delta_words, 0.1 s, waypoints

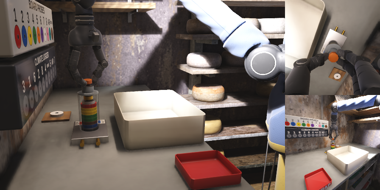R -186 160 870, 0 100 1, -84 1 -54, 21, tips 0 -22 176, 15 21 178, -15 22 178. Base. Camera 1222, 0 24 97, 100 1 0

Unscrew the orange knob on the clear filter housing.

R left 1 up 1 away 1 ccw 15 close 15t500509497i500494499m500493498
